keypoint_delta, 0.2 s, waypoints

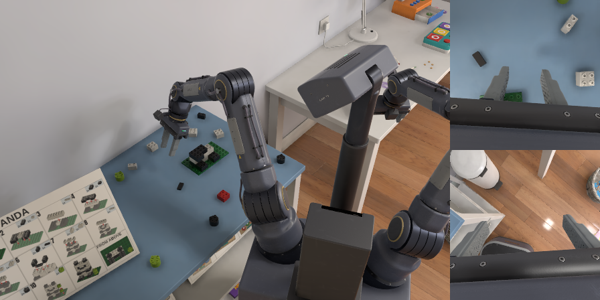R 490 974 1181, -1 92 39, 100 1 2, 110. L -239 1092 1189, -32 91 -25, -60 0 80, 46. Base. Camera 1193, -2 68 73, 100 3 0

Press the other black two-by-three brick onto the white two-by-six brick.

R500500501 L442506476498500512495500499 B500500499
